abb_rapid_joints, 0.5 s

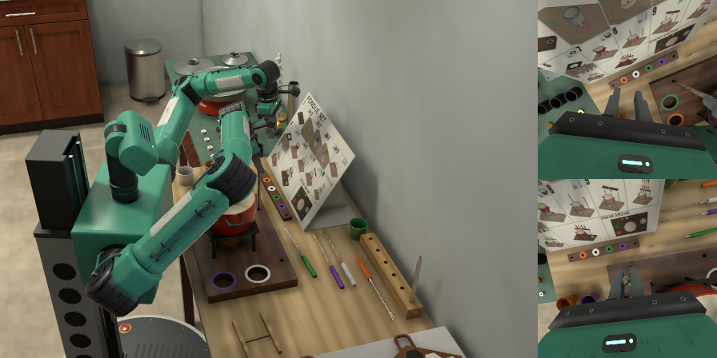R joints 133 -14 -92 85 -68 77 -99, 401 265 196, 35 12 -93, 32 -95 0, 11. L joints 150 77 -116 112 112 -108 21, 435 443 217, 13 -4 -99, -26 -97 0, 26. Torso joints 390. Base. Camera 478 -1348 1309, -2 81 -58, 100 4 2
T_ROB_R: MoveAbsJ [133.3,-14.5,-92.1,85.4,-68.4,77.3,-98.5], vmax, fine, tool0;
T_ROB_R: g_MoveTo 11.1;
T_ROB_L: MoveAbsJ [150.2,76.8,-116.2,111.9,111.9,-108.0,21.4], vmax, fine, tool0;
T_ROB_L: g_MoveTo 25.9;
Set_torso [390.1];
Set_base [0.0,0.0,0.0];

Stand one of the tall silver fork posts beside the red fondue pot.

T_ROB_R: MoveAbsJ [132.5,-14.7,-93.0,86.4,-69.3,76.2,-97.6], vmax, fine, tool0;
T_ROB_R: g_MoveTo 0.3;
Set_base [0.2,0.0,0.0];
